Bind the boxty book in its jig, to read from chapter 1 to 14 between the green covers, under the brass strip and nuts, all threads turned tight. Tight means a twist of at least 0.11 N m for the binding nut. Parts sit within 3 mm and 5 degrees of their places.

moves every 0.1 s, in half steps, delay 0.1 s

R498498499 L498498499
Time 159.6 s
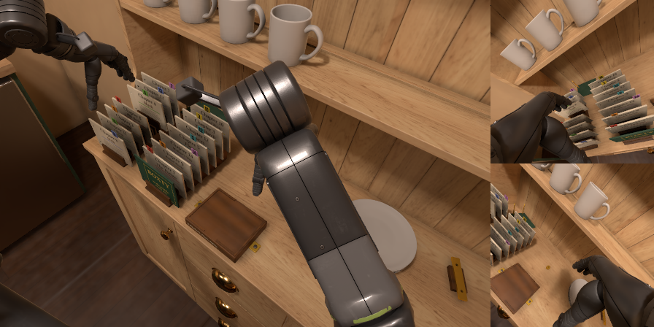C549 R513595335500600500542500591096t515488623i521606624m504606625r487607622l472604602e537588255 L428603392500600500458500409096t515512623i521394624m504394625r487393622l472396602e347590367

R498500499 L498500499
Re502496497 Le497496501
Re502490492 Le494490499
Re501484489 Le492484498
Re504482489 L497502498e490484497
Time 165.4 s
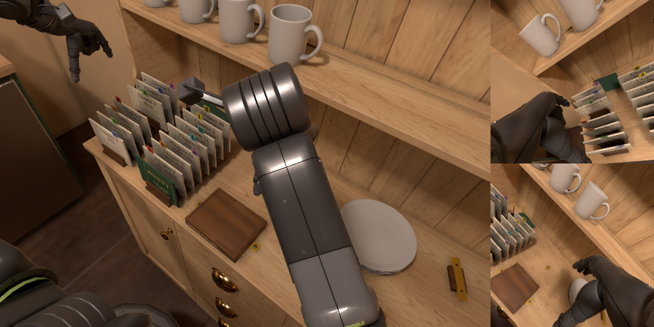C549 R513595335500600500542500591096t515488623i521606624m504606625r487607622l472604602e526590252 L409603418500600500461500408072t515512623i515395624m506456575r490460567l479461560e323576388

R516498468 B510513503
R518498469 B509513503
R517498470500502500500 L497500501 B509512502
R514498471 B508512502
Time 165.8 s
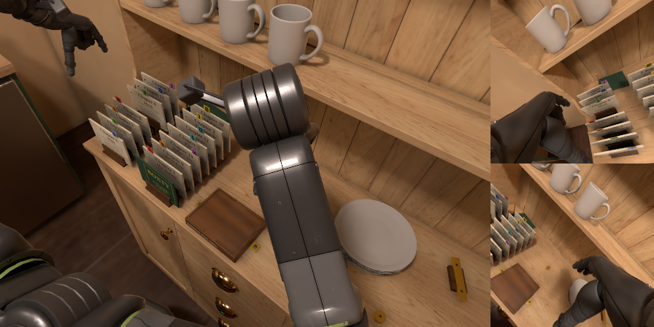C549 R513595335500600500542500591096t515488623i521606624m504606625r487607622l472604602e523594254 L404603424500600500462500408072t515512623i515395624m506456575r490460567l479461560e319576393

R513498473 B508511502
R512498475 B507510502
R511498476 B507509502
R512498479 B506509502
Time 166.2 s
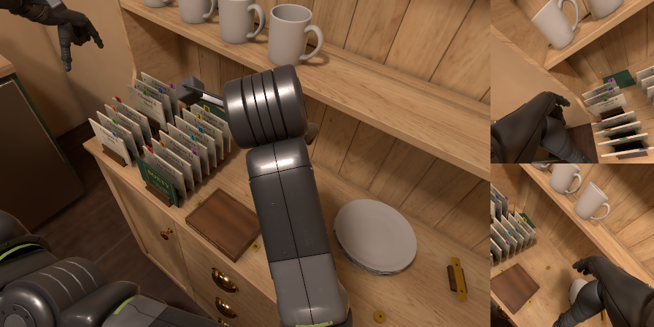C549 R513595335500600500542500591096t515488623i521606624m504606625r487607622l472604602e519598256 L401603429500600500462500407072t515512623i515395624m506456575r490460567l479461560e315576398

R510498483500502500500 B505508502
R506496485 B504506501
R503496486 B504505501
R505498487 B504505501
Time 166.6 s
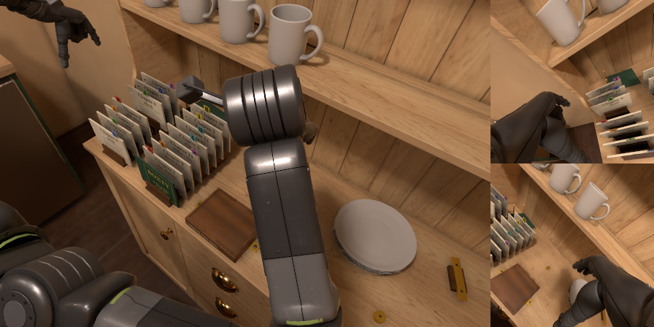C549 R513595336500600500542500591096t515488623i521606624m504606625r487607622l472604602e517599258 L398603432500600500463500407072t515512623i515395624m506456575r490460567l479461560e313576400

R505500491 B503504501
R502498497
B501501500
R499498497
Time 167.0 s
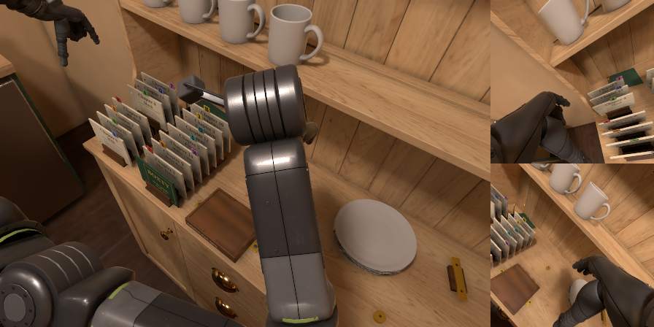C549 R513595336500600500542500591096t515488623i521606624m504606625r487607622l472604602e516600259 L397603433500600500463500407072t515512623i515395624m506456575r490460567l479461560e312576401

hold
hold
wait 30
R498508512501502503500t500505501i500495501m500495500r500495500l500497502
R497520526503504506500
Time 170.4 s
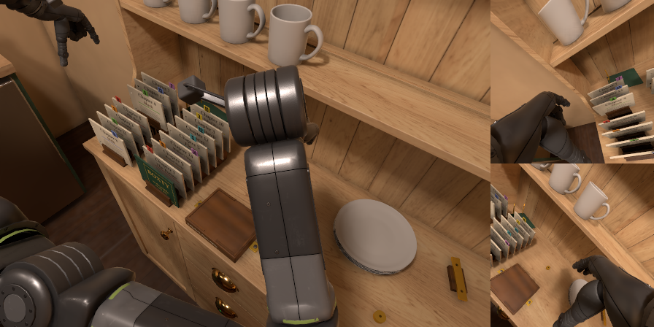C549 R513595336499600500542500591096t515488623i521606624m504606625r487607622l472604602e516600259 L397603433500600500463500407072t515512623i515395624m506456575r490460567l479461560e312576401

R498540547507508511500i500495501m500495500r500495500l500497502
R498556565510510515500t500505500i500495500m500495500r500495500l500496502
R498566577512512519500m500495500r500495500
R498570581512512519500t500510502i500496501m500498500l500497502
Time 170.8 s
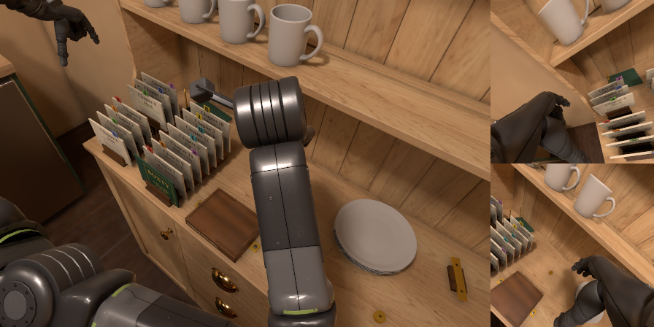C549 R513605347491599505547500588088t515495624i521598626m504599625r488599622l472599605e516601259 L397603433500600500463500407072t515512623i515395624m506456575r490460567l479461560e312576401

R498574584514514520500t500501500i500499500m500498500l500501500
R498574584514514520500l500499500
R498572581514514520500i500501499
R497572583514514520500
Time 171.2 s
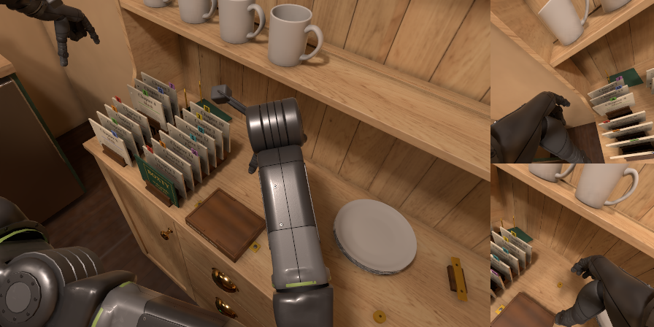C549 R513620364478596516556499583083t515498624i521595626m504597625r488597622l472598606e518601263 L397603433500600500463500407072t515512623i515395624m506456575r490460567l479461560e312576401

R497572586514514520500l501498501
R497570586512512519500
R497564590512512519500e508484562
R498558593512512516500l500501500
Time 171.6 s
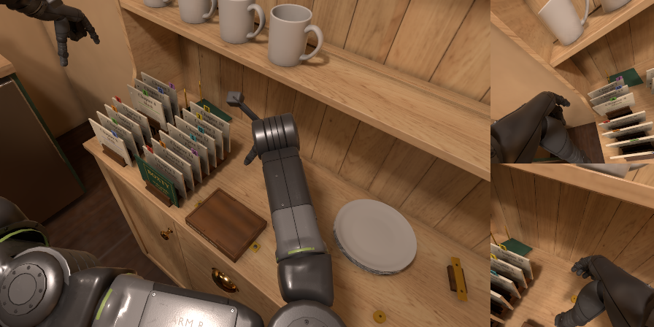C549 R512635383466590526563501578084t515497624i521597625m504596625r488597622l473596606e520599274 L397603433500600500463500407072t515512623i515395624m506456575r490460567l479461560e312576401

R498550598511510513500
R497546602509510512500
R495536605509508512500
R490532607508508509500e491498601
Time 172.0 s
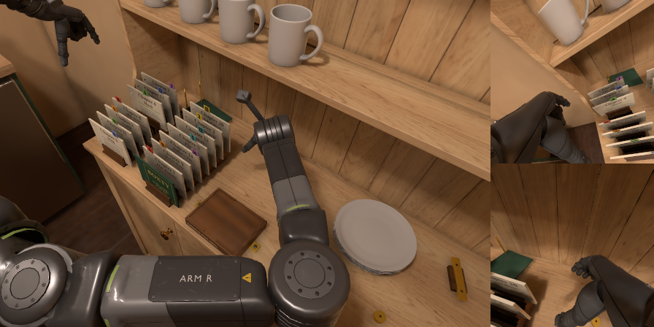C549 R512646403459585534568503574084t515497624i521597625m504596625r488597622l472597606e521597292 L397603433500600500463500407072t515512623i515395624m506456575r490460567l479461560e312576401

R478524605507508508500
R462516600504506505500
R441508593503504502500
R425500584
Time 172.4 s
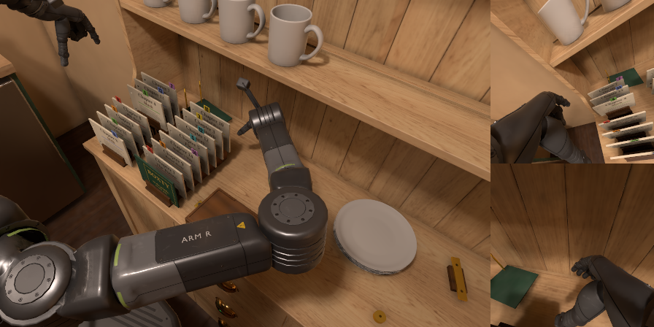C549 R507651425456581539570504571084t515497624i521597625m504596625r488597622l472597606e516598313 L397603433500600500463500407072t515512623i515395624m506456575r490460567l479461560e312576401

R416494579
R416492574e458496582
R415494574e452496581
R412494574e444494583
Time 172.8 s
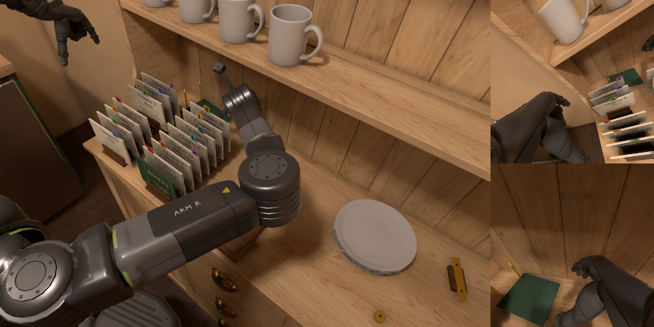C549 R490651441456581540571504571084t515497624i521597625m504596625r488597622l472597606e508597330 L397603433500600500463500407072t515512623i515395624m506456575r490460567l479461560e312576401

R413496573
R416494572
R419494569
R428492563502500501500
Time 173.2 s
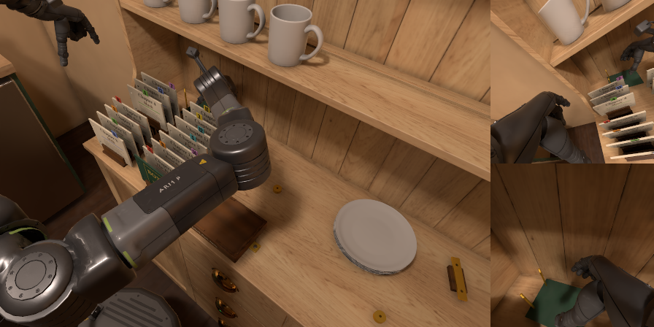C549 R472650457456581540571504571084t515497624i521597625m504596625r488597622l472597606e495598346 L397603433500600500463500407072t515512623i515395624m506456575r490460567l479461560e312576401

R444496546
R463498529
R481496512
hold
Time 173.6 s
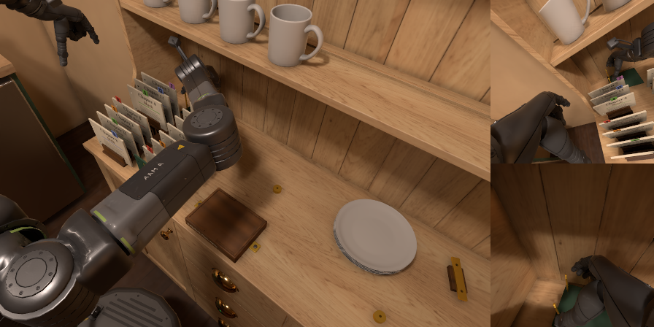C549 R461650466456580540570504571084t515497624i521597625m504596625r488597622l472597606e486599354 L397603433500600500463500407072t515512623i515395624m506456575r490460567l479461560e312576401

hold
hold
R501496498
hold
